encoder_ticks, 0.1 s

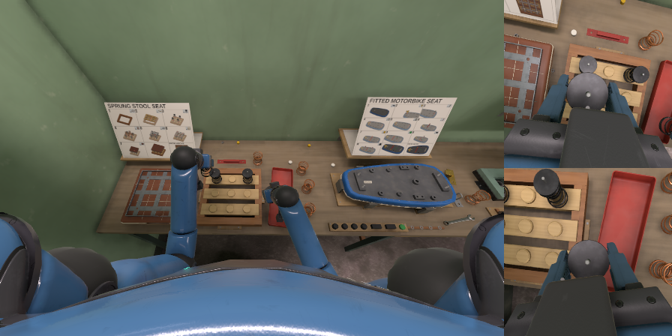R joints -22 -12 118 -4 -76 7, 444 -83 197, 49 12 -87, 25 -97 1, 54. L joints -3 3 123 -2 -96 2, 525 200 304, 50 0 -87, 0 -100 0, 55. Torso joints 816. Base. Head 0 58. Camera 99 1 947, 53 0 -85, 0 -100 0
1794,1912,3392,1999,1178,2133,54,2015,2081,3451,2029,954,2075,55,816,0,0,2048,2049,2708

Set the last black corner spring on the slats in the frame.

1692,1924,3342,1950,1208,2238,44,2016,2081,3451,2030,954,2075,46,816,0,0,2048,2049,2708
